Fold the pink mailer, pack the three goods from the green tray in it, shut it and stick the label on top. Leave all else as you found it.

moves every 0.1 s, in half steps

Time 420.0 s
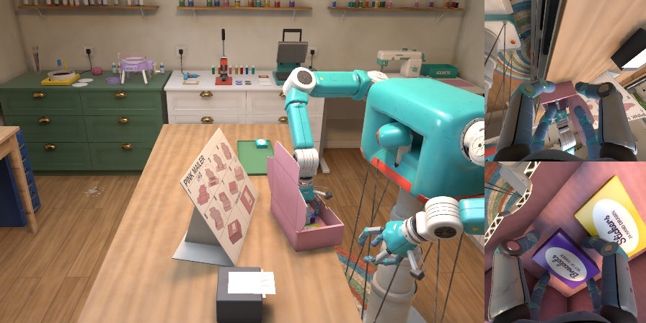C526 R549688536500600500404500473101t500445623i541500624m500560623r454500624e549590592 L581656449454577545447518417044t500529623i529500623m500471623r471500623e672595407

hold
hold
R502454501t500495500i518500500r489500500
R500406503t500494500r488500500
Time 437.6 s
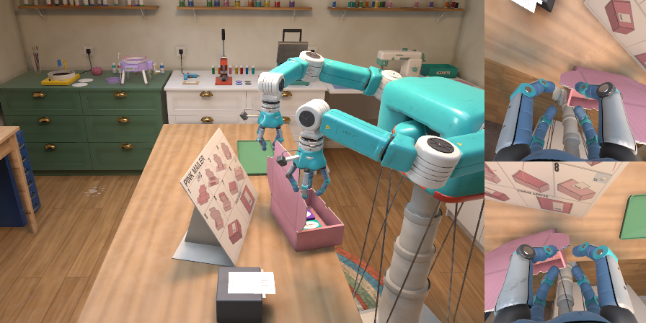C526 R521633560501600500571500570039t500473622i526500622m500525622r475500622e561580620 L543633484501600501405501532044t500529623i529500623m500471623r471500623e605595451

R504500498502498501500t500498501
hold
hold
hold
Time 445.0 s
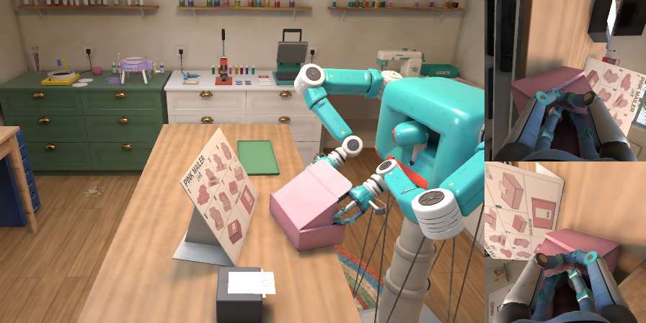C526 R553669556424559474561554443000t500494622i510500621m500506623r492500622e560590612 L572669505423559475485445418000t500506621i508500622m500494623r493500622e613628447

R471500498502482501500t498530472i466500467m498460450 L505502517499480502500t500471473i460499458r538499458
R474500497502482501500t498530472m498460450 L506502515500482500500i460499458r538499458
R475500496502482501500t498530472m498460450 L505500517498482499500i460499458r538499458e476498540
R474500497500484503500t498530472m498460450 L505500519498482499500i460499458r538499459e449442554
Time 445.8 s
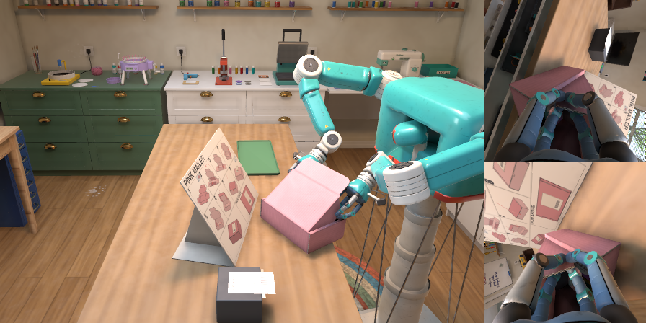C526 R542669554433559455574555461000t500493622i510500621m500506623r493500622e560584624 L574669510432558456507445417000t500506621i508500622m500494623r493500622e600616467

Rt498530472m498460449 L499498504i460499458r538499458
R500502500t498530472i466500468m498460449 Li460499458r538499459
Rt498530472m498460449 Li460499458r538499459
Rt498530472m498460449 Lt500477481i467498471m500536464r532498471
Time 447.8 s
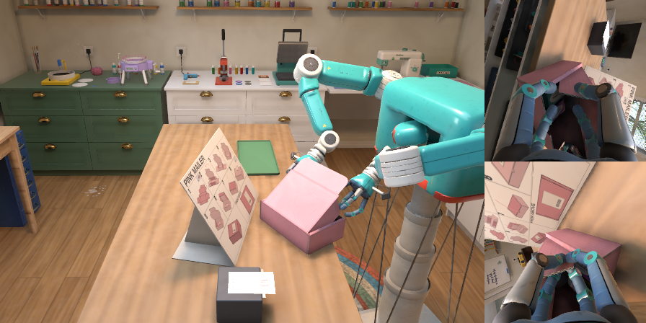C526 R541669554434559453575555464000t500493622i510500621m500506623r493500622e560584624 L579665514429558461499443418040t500527623i527500623m500473623r474500623e598607471

Rt498530471m497460447 L527478491502522491500e501432486
Rt498530471m497460447e501498496 L524484470504520485500e511430457
Rt498530471m497460447 L522490459505518484500e521438435
Rt498530471m497460447 L521490461505516484500
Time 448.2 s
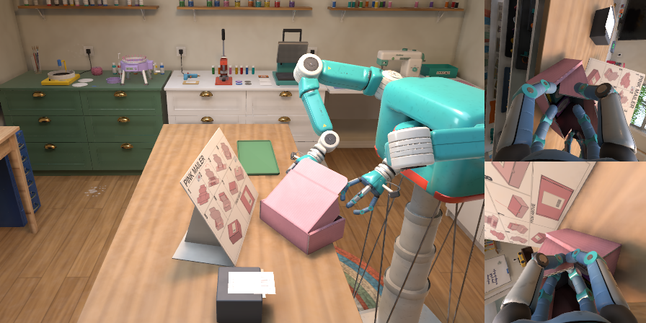C526 R541669554434559453575555464000t500493622i510500621m500506623r493500622e560584624 L584661509429565474480446418040t500527623i527500623m500473623r474500623e600593463

Rt498530471m497460447 L513494477503510490500
Rt498530471m497460447
Rt498530472i468500471m497460447
Rt498530472m497460447
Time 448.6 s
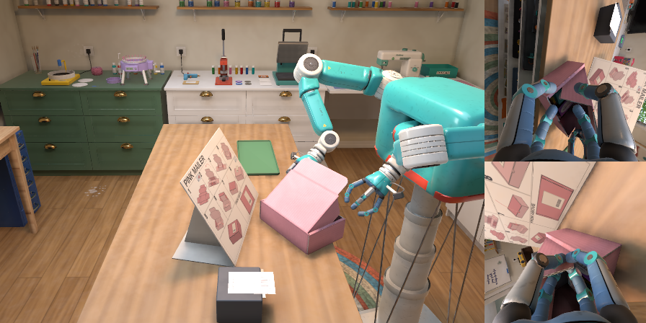C526 R541669554434559453575555464000t500493622i510500621m500506623r493500622e560584624 L586660506431569478474449418040t500527623i527500623m500473623r474500623e602590458

Rt498530471m497460447 L501500496501500498500t500504500i504500500m500496500r495500500
Rt498530471m497460446 L488492480504502495500t500513500i513500500m500487500r487500500
Rt498530471m497460446 L473480461506506492500t500521500i521500500m500479500r479500500
Rt498530471m497460446r539500457 L458472447509508489500t500525500i526500500m500474500r474500500
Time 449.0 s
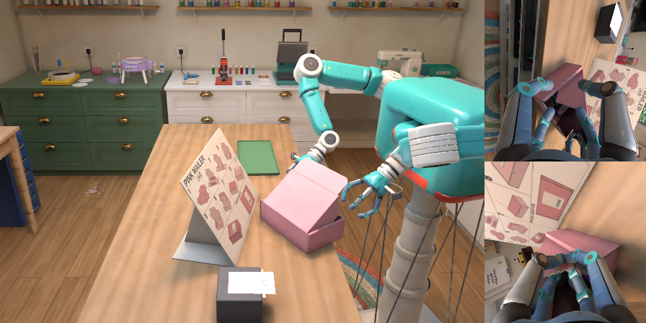C526 R541669554434559453575555463000t500493622i510500620m500506623r493500622e560584624 L582658502433572481471452417061t500538623i536500624m500464623r464500623e607585450

Rt498530471m497460446 L449468442510510487500t500526500i528500500m500472500r471500500
Rt498530471m497460446 L437466445514514488500t500520500i522500500m500478500r478500500
Rt498530471i468500472m497460446 L428464453519518489500i514500499r486500499
Rt498530471m497460446 L427470473522518495500m500494499
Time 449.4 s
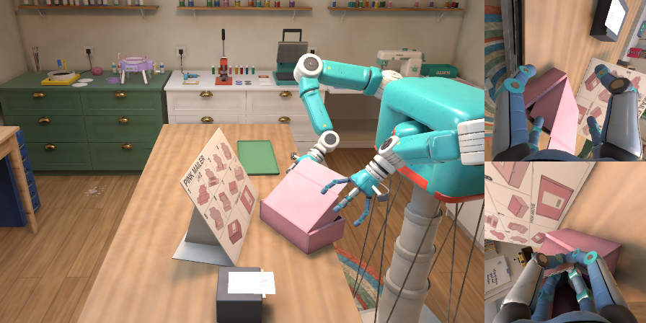C526 R541669554434559453575555464000t500493622i510500621m500506623r493500622e560584624 L569651491438579496459464416115t500564623i564500624m500436624r436500624e623576433

Rt498530471m497460446 L428478497523518500500
Rt498530471m497460446 L425490525526520505500
Rt497530471m497460446 L418498545532522508500e479518511
Rt497530471m497460446 L413512561536522506500
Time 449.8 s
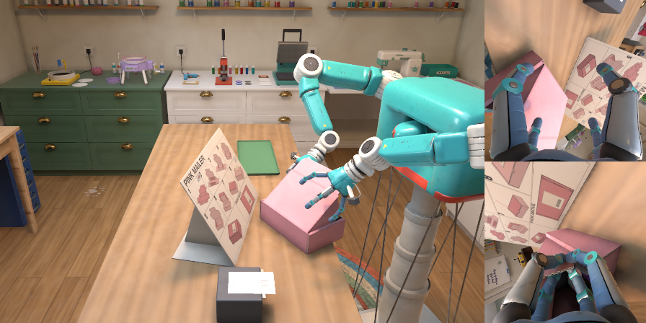C526 R541669554434559453575555463000t500493622i510500621m500506623r493500622e560584624 L552647495438575521447480418119t500566623i566500623m500434623r434500623e624577432

Rt497530471m497460446 L411520570538520504500
Rt497530472m497460446 L434520555529516502500
Rt497530471i469500473m497460446 L458516533520510500500
Rt497530471m497460446 L471516523516506500500e475494531
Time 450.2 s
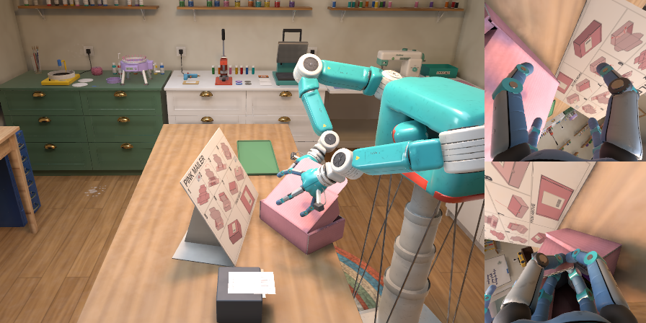C526 R541669554434559453575555463000t500493622i510500621m500506623r493500622e560584624 L537650507440567544438496421119t500566623i566500623m500434623r434500623e615583439

Rt497530471m497460446 L474516520514506498500e473482540
Rt497530471m497460445 L471512520511506499500e474494536
Rt497530471m497460445 L468512521513506500500e481542511
Rt497530471m497460445 L465520528518510499500e493604487
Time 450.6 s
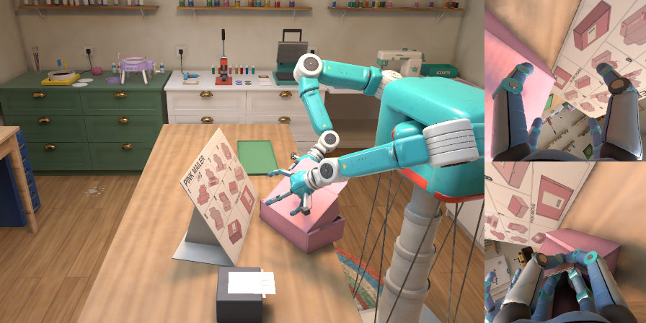C526 R541669554434559453575555463000t500493622i510500621m500506623r493500622e560584624 L530653512443563553435505424119t500566623i566500623m500434623r434500623e610585445

Rt497530471m497460445r539500456 L458528533524514501500e496644492
Rt497530471m497460445 L461528536522514505500e497638510
Rt497530471i469500474m497460445 L470524535517512508500e496606525
Rt497530471m497460445 L486520524512508507500e498566522
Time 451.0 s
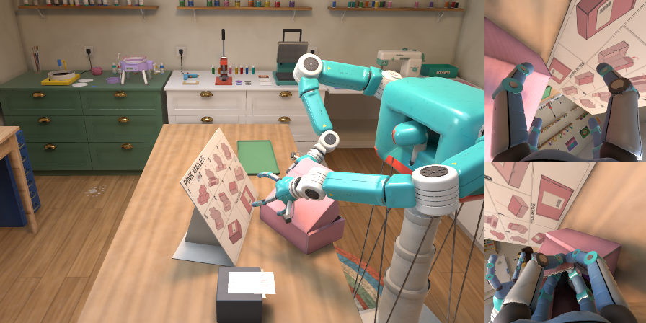C526 R541669554434559453575555463000t500493622i510500621m500506623r493500622e560584624 L521658519447552567428514432119t500566623i566500623m500434623r434500623e609613447

Rt497530471m497460445 L499518512
Rt497530471m497460445 L505518504
Rt497530471m497460445 L506522505
Rt497530471m497460445 L505522504
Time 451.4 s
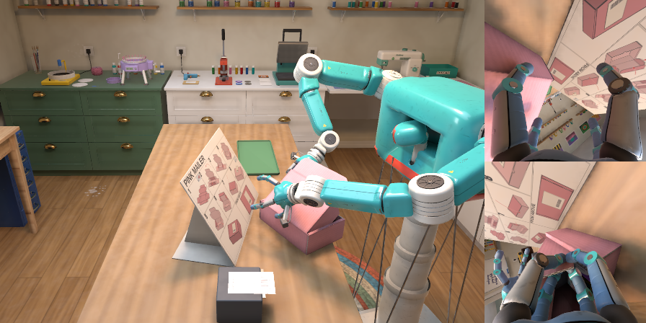C526 R541669554434559453575555463000t500493622i510500621m500506623r493500622e560584624 L521662521447550569427515433119t500566623i566500623m500434623r434500623e609619448

Rt497530471m497460444 L505520504
Rt497530471m497460445 L506520502
Rt497530471i470500475m497460445 L508520503
Rt497530471m497460444 L506516505
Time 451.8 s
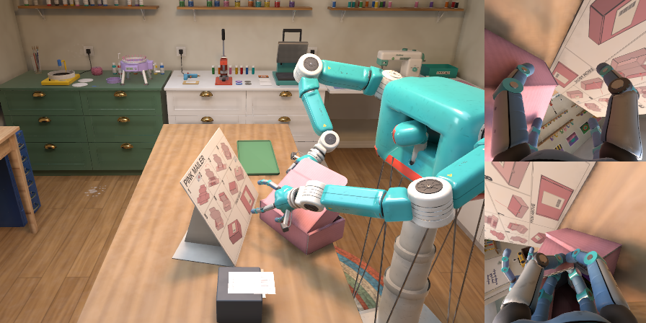C526 R541669554434559453575555463000t500493622i510500621m500506623r493500622e560584624 L522666521447550569427514433119t500566623i565500623m500434623r434500623e610621449

Rt497530471m497460444r538500460
Rt497530471m497460444r539500457
Rt497530471m497460444r539500456
Rt498528474i472500478m498460447r537500461
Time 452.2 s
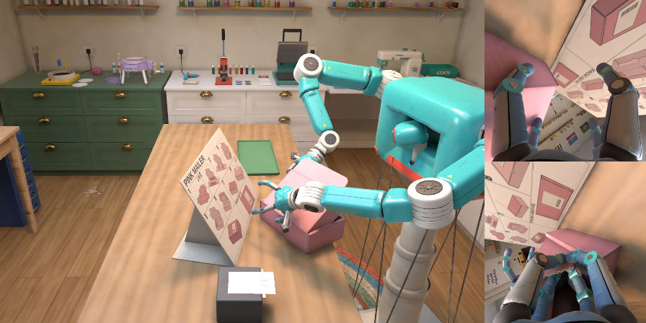C526 R541669554434559453575555464000t500493622i510500621m500506623r493500622e560584624 L522666521447550569427515433119t500566623i565500623m500434623r434500623e610622449

Rt499514491i486500492m498477482r521500486 Li502500499
Rt500499500i501500500m500501500r499500500
Rt500498500i502500500m500502500r498500500
Rt500497500i503500500m500503500r497500500
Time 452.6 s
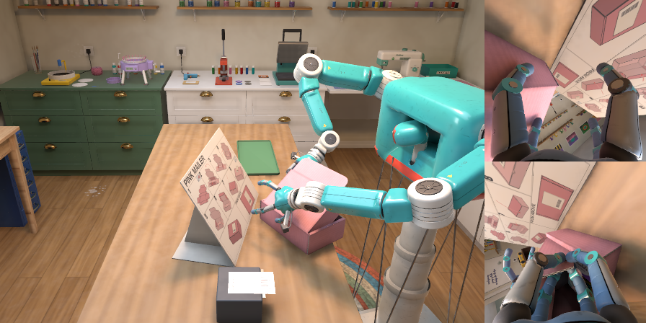C526 R541669554434559453575555463003t500491623i511500621m500507623r491500622e560584624 L522666521447550569427515433119t500566623i566500623m500434623r434500623e610622449

R501502498t500497500i504500500m500503500r497500500
Rt500490500i511500501m500513500r489500500 Li502500500
Rt500479500i524500502m500524499r478500500
Rt500476500i525500502m500525500r477500501 L503506502i502500500
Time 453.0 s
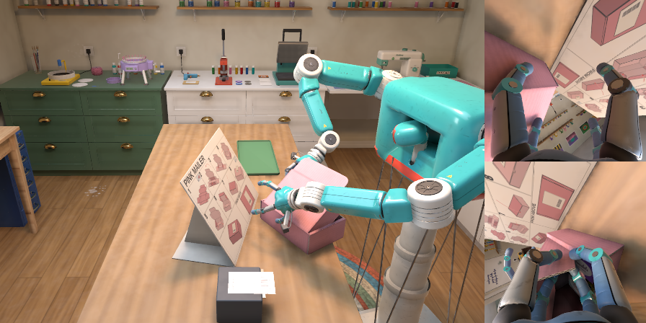C526 R541669554434559453575555463022t500481623i521500622m500517623r482500622e560584624 L522666521447550569427515433118t500566623i567500623m500434623r434500623e610622449

Rt500484500i516500501m500517500r483500501
Ri505500500
Ri499500500
Rr499500500 Li499500500
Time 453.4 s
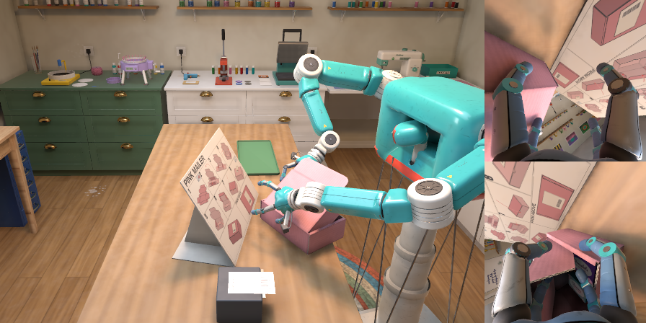C526 R541669554434559453575555463055t500465623i536500623m500534623r466500623e560584624 L522666521447549569427515433119t500566623i568500623m500434623r434500623e610622449

hold
hold
R508492506502490501500
R517480514502478501500
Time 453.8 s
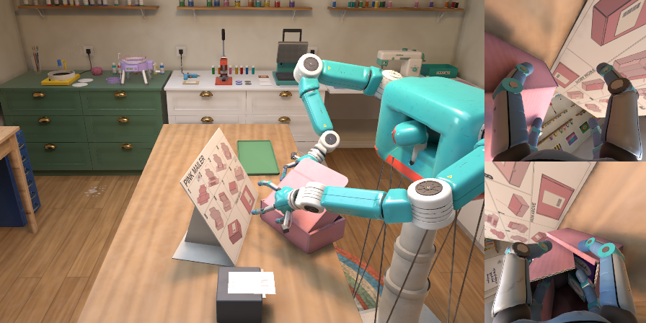C526 R541668554435559452576556466055t500465623i534500623m500534623r466500623e561583625 L522666521447549569427515433119t500566623i567500623m500434623r434500623e610622449

R524474519500470503500
R524474521502468504500
R509478525506470499500
R487482526511474493500e522462556 Li499500500
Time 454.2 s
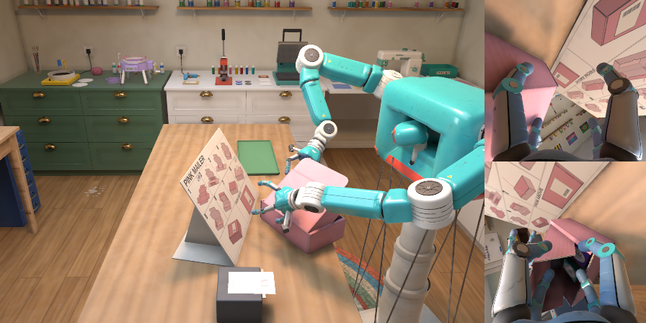C526 R545663558445559441580557482055t500465623i534500623m500534623r466500623e563576636 L522666521447549569427515433119t500566623i567500623m500434623r434500623e610622449

R471486530513478490500e524460547
R465486531514480488500e525456530
R471484528508488471500
R480480519499496446500 Lm500498500
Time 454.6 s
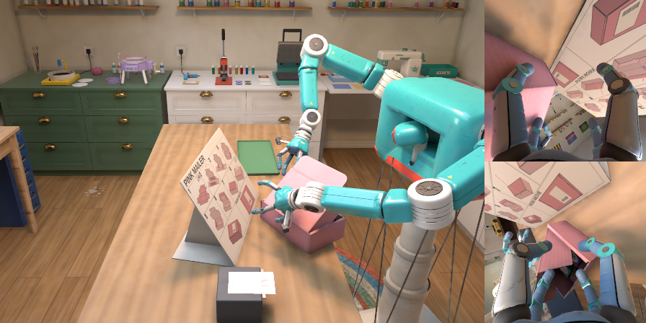C526 R539660565464570439589546501055t500465623i534500623m500534623r466500623e568568644 L522666521447549569427516433118t500566623i566500623m500435623r434500623e610622449

R489480514495502432500
R495484509495504429500 Li501500500
R498488506497502429500e493498474 Lm500498500
R498488503497502429500e485522483
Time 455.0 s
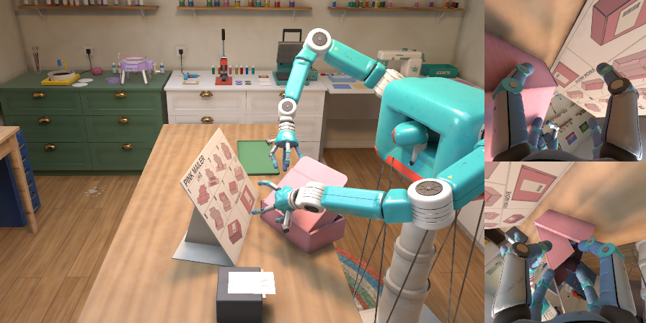C526 R538656567496577436600503498055t500465623i534500623m500534623r466500623e569564641 L522666521447549569427516433118t500566623i566500623m500435623r434500623e610622449

R500490503496504428500e478546495
R502490504495504429500e474564500 Lm500498500
R502488501495502429500e474576500
R503490500496502431500e474578487
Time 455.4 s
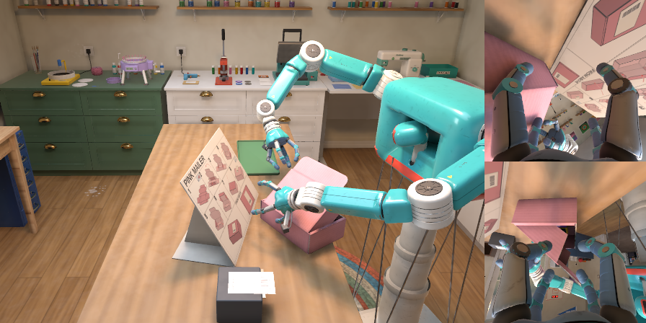C526 R538652567538564433584446496055t500465623i534500623m500534623r466500623e564577640 L522666521447549569427516433118t500566623i567500623m500434624r434500623e610622449

R507490498495502429500 Lm500498499
R509488495495502429500
R513488493495502429500
R519490489496502431500 Lm500498499
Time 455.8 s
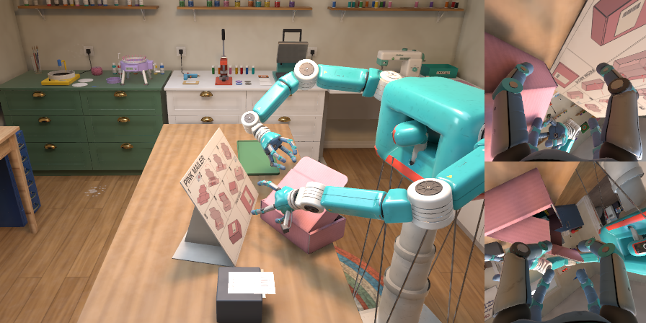C526 R540649566563534430545411497055t500465623i534500623m500534623r466500623e560593634 L522666521447549569427516433119t500566623i567500623m500434623r434500623e610622449

R515496491497500452500
R508500496498500480500
hold
hold
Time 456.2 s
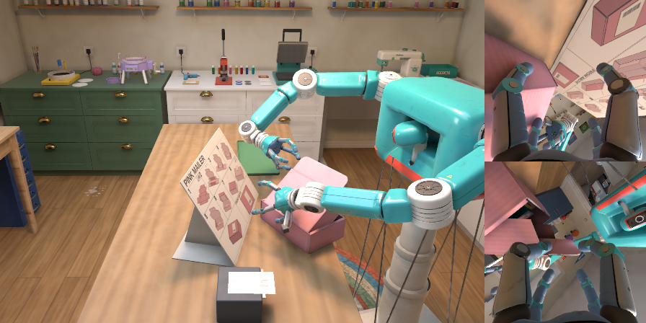C526 R542648565569518430525403499055t500465623i534500623m500534623r466500623e559600631 L522666521447549569427516433119t500566623i567500623m500434623r434500623e610622449

R513496493506502492500
R526492483510502487500
R530494475507502491500
R527498473e499482492 Le501498498
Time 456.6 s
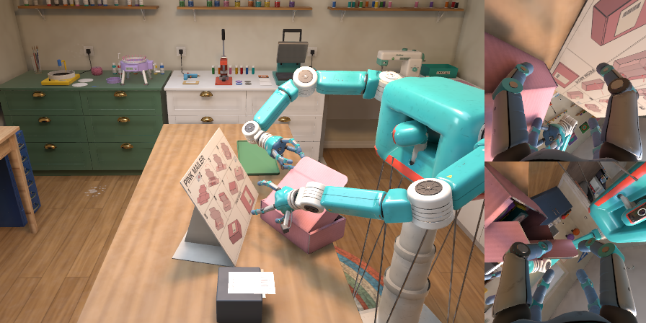C526 R546646562569517430518402494055t500465623i534500623m500534623r466500623e560597632 L522666521447549569427515433119t500566623i567500623m500434623r434500623e610622449

R525500471500500500500
R524502473
R514502483
hold
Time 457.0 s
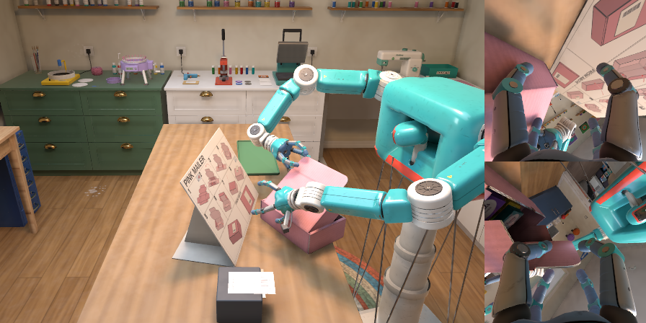C526 R550646556569517430518402494055t500465623i534500623m500534623r466500623e559595630 L522666521447549569427515433119t500566623i567500623m500434623r434500623e610622449

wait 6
R502502501
hold
hold
Rt500503500i496500500m500496500r504500500
Rt500504500r505500500
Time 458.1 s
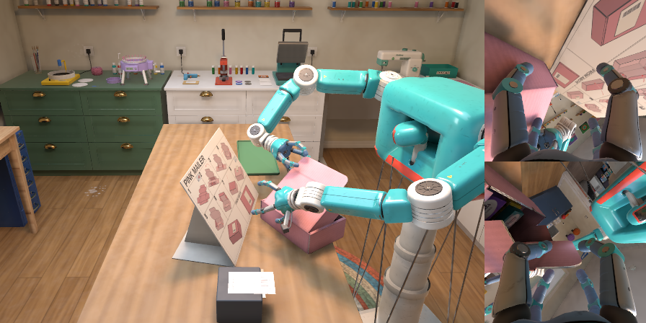C526 R550646556569517430518402494054t500466623i534500623m500534623r466500623e559595630 L522666521447549569427515433119t500566623i567500623m500434623r434500623e610622449

Ri496500500m500496500
Rt500504500i496500500m500496500r505500500
Rt500504500i496500500m500496500r505500500
Ri496500500m500496500r505500500
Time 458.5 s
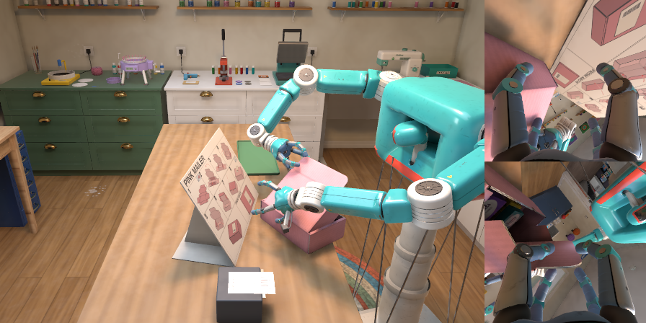C526 R550646556569517430518402494044t500471623i529500623m500529623r472500623e559595630 L522666521447549569427515433119t500566623i567500623m500434623r434500623e610622449

Rt500504500i496500500m500496500r505500500 Lm500497500
Rt500504500i496500500m500496500r505500500
Ri496500500m500496500r505500500
Rt500504500i496500500m500496500r505500500 Lm500498499
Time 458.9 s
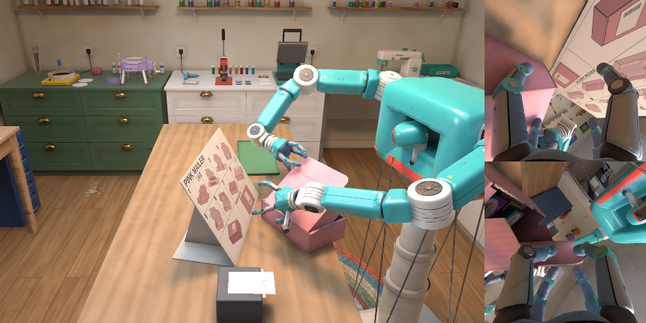C526 R550646556569517430518402494036t500475623i525500623m500525623r478500623e559595630 L522667521447550569427515433120t500566623i567500623m500432623r434500623e610622449

Rt500504500i496500500m500496500r505500500
Ri496500500m500496500r505500500 Lm500500499
Rt500504500i496500500m500496500r505500500
Rt500504500i496500500m500496500r505500500
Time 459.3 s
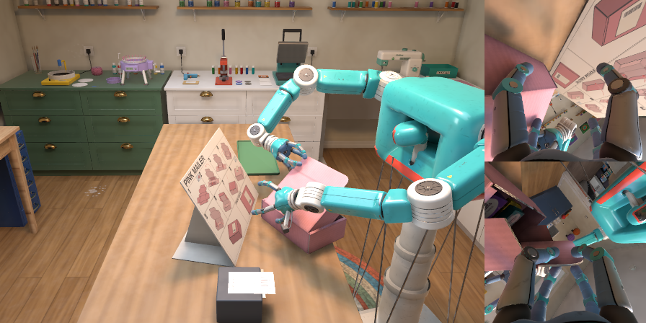C526 R550646556569517430518402494027t500479623i520500623m500520623r483500623e559595630 L522667522447550569427515433120t500566623i567500623m500433623r434500623e610622449

Ri496500500m500496500r505500500
Rt500504500i495500500m500496500r505500500 Lm500501500
Rt500504500i495500500m500496500r505500499
Ri495500500m500496500r506500499 Lm500501501
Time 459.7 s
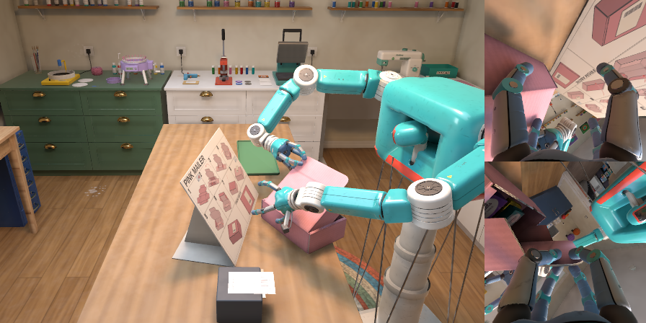C526 R550646556569517430518402494018t500484623i516500623m500516623r488500623e559595630 L522667522447550569427515433119t500566623i567500623m500433622r434500623e610622449

Rt500504500i495500500m500495500r505500500
Rt500504500i495500500m500495500r503500500
Ri495500500m500495500r499500500
Rt500504500i500500499m500495500
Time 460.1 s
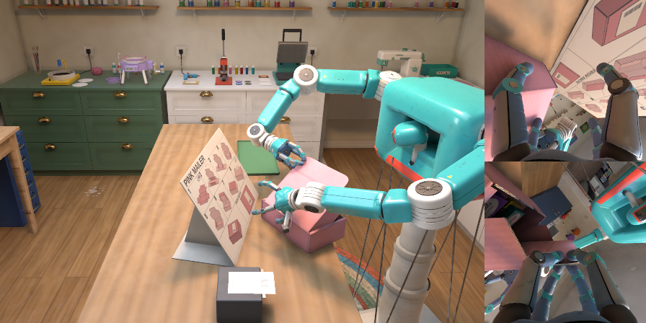C526 R550646556569517430518402494009t500488623i512500624m500511623r490500624e559595630 L522667522447550569427515433119t500566623i567500623m500433623r434500623e610622449

Rt500499500i500500499m500495500 Lm500501500
hold
Rt500512493i479500488m500481488r520500488
Rt500525482i463500470m500467469r535500470
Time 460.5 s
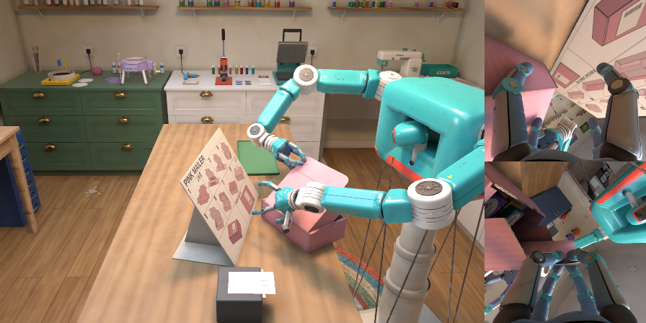C526 R550646556569517430518402494005t500489622i511500623m500508624r491500623e559595630 L522667522447550569427515433119t500566623i567500623m500434623r434500623e610622449

R502502501t500529477i460500462m500463460r538500463
Rm500463460r538500462
Rt500529475i460500457m500461454r540500457
Rt500529474i459500455m500460452r540500455
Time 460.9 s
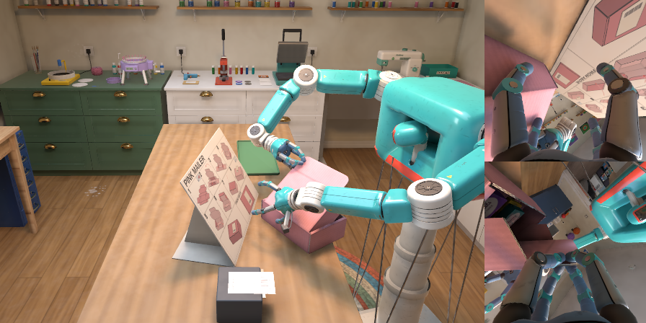C526 R550646556569517429518402494002t500491622i509500622m500507623r492500622e559595630 L522667522447550569427515433118t500566623i567500623m500434623r434500623e610622449

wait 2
Rm500461453
hold
Lm500499500
R503502500
hold
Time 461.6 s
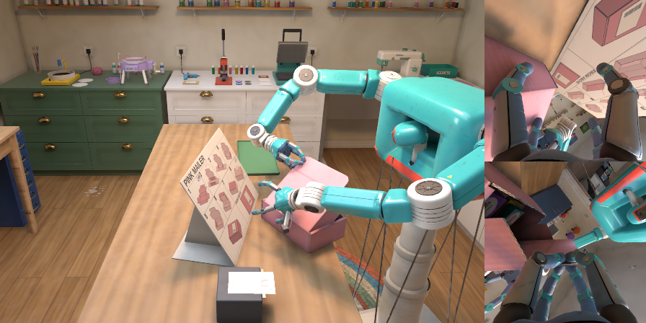C526 R550646556569516429518402495002t500492622i509500622m500507623r492500622e559595631 L522667522447550569427515433118t500566623i567500623m500434623r434500623e610622449

hold
R508510503487498523500
R511518506471498543500
R512520507466498550500
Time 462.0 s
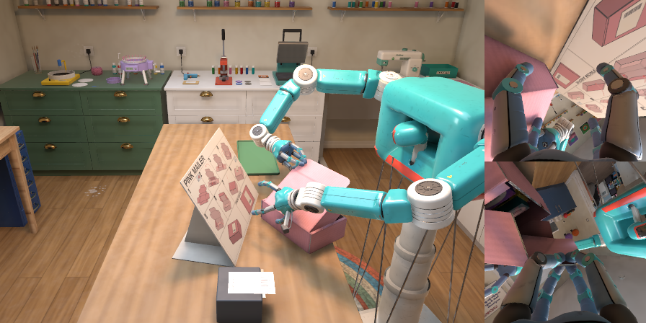C526 R551649557565518426536407509003t500491622i508500622m500507623r493500622e560596634 L522667521447550569427515433118t500566623i567500623m500435623r434500623e610622449

R511520506468498551500
R508520503466500552500e504502531
R503522502466500552500i460501456r539501457e506508528 Lm500498500
R502522501466500552500i460501456m500461454r538501457e508510529
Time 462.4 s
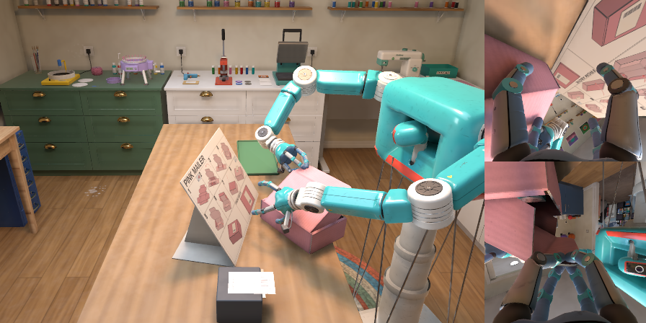C526 R552653558558520421566431531003t500491622i508500622m500508623r493500622e561599641 L522667521447550569427515433117t500566623i567500623m500435624r434500623e610622449

R500522500465500554500i460501456r538501457
R497522498465500554500i460501456r538501457
R495522496465502554500i460501456r538501457 Lm500496499
R492522494466502552500i460501456r538501457
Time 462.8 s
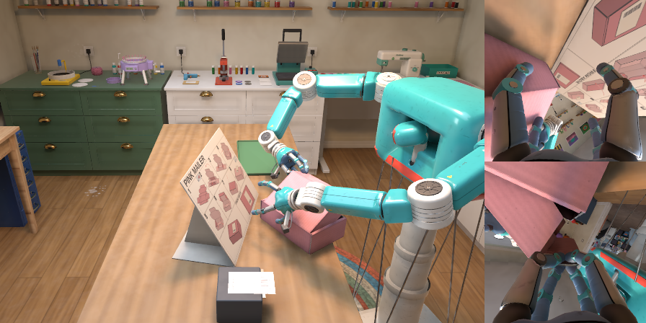C526 R552658557550518415585471544003t500491622i508500622m500508623r493500622e563605647 L522667521447550569427515433117t500566623i567500623m500436624r434500623e610622449

R491520493466502552500i460501456r538501457 Lm500495498
R489520491466504552500i460501456r538502457
R489518491468504551500i460502456r538502457e508530509 Lm500495498
R492510494480504532500i460502456r538502457 Li499500500m500495498
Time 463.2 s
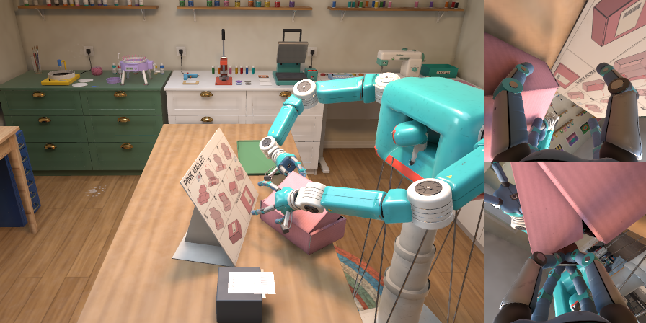C526 R550661556545513412588509547003t500491622i508500622m500507623r493500622e565614649 L522667521447550569427515433118t500566623i566500623m500434623r434500623e610622449

R495504496i460502455r538502457
Ri460502455r538502457
Ri460502455r538502457
Ri460502455r538502457
Ri460502455r538502457 Lm500496499
Ri460502455r538502457
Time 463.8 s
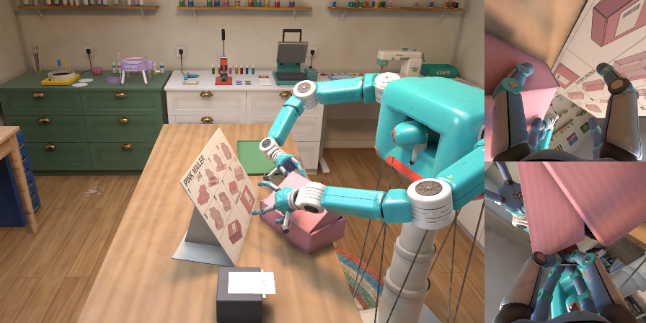C526 R550662556544512411588514546003t500491622i508500622m500508623r493500622e565615649 L522667521447550569427514433119t500566623i566500623m500434623r434500623e610622449

Ri460502455r538502457
Ri460502455r538502457
Ri460502455r538502457
Ri460502455r538502457
Ri460502455r538502457
Ri460502455r538502457
Ri460502455r538502457
Ri460502455r538502457
R498500499504502501500i460502455r538502457
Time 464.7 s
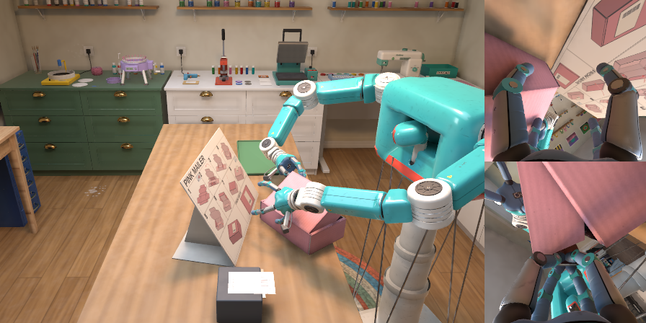C526 R550662556544512411588515546003t500491622i508500622m500508623r493500622e565615649 L522667521447550569427514433119t500566623i566500623m500434623r434500623e610622449

R503494502516502482500i460502455r538502457 Li501500500
R508486503530502465500i460502455r538502457
R508484506536502457500i460502455r538502457 Lm500497500
R508482506539502454500i460502455r538502457
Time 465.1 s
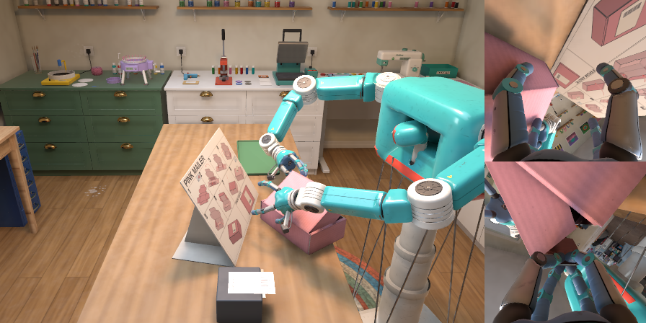C526 R551659557549517414587482546003t500491622i508500622m500507623r493500622e564610648 L522667521447550569427515433120t500566623i566500623m500433623r434500623e610622449

R507482508539502454500i460502455r538502457
R505484507536502457500i460502455r538502457
R505490504525502474500i460502455r538502457e494464488 Li499500500
Ri460502455r539503457
